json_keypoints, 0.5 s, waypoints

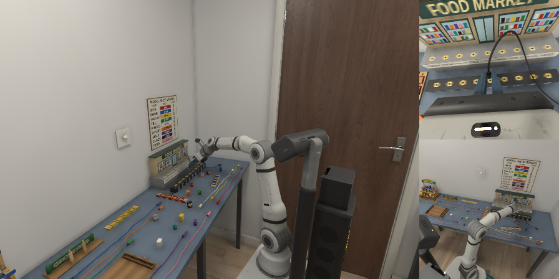R 673 -97 99, 69 19 -69, 25 -97 -2, 11. Base. Camera -205 836 622, 59 -76 -27, -79 -61 -1
{"arm": {"points": [589.6, -120.2, 181.8, 669.1, -82.4, 98.9, 676.8, -112.2, 98.4]}, "base": [0.0, 0.0, 0.000]}

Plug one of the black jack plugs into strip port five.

{"arm": {"points": [591.1, -119.8, 162.1, 671.9, -87.0, 79.1, 677.0, -106.6, 78.8]}, "base": [1.0, 0.0, 0.000]}
